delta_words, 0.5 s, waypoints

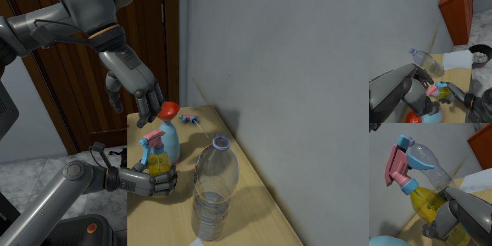R -50 453 386, 66 23 71, 73 1 -68, 41, tips 16 17 122, 26 72 123, 6 78 124, -16 86 121. L -113 240 350, -17 97 15, -88 -22 41, 46, tips 17 -15 123, 26 -78 125, 6 -78 124, -15 -78 121. Camera 1302, 1 60 80, 100 -1 0

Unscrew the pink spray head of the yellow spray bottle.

R left 43 up 2 near 13 ccw 2 close 15t508550481i497470490m500478493r500490499 L left 4 down 16 near 6 tipaway 5 cw 8 tipright 4 open 1t500500500i501500500r500500500
